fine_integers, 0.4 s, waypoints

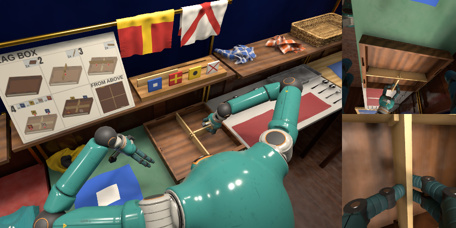R 443 -266 840, 34 3 -94, 94 -1 34, 1, tips 0 0 140, 12 19 146, -12 19 146. L 360 177 1024, 15 -49 -86, 98 21 5, 126, tips 0 75 145, 12 -74 147, -12 -74 147. Base. Camera -167 324 1795, 61 -34 -71, -48 -88 2
44314,-26575,83978,20430,20379,3901,129,0,40,13960,1151,1886,14555,-1152,1873,14558,36024,17653,102384,16897,20632,-4098,12610,0,7513,14545,1151,-7403,14656,-1152,-7403,14656,0,0,0

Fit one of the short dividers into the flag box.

44235,-26635,83048,20419,20386,3898,0,0,1152,13256,1152,191,13879,-1151,270,13889,36024,17654,102381,16896,20632,-4100,12610,0,7515,14544,1151,-7410,14652,-1151,-7410,14652,3,10,2
